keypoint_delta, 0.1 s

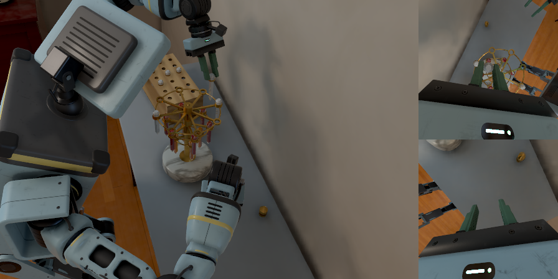R 77 999 659, 1 97 26, 100 0 -7, 45. L 43 816 1008, 26 88 -39, -83 0 -55, 21. Base. Camera 1220, 3 74 67, 100 -5 0

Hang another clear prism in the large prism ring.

R500500500 L517505456518500510483500488
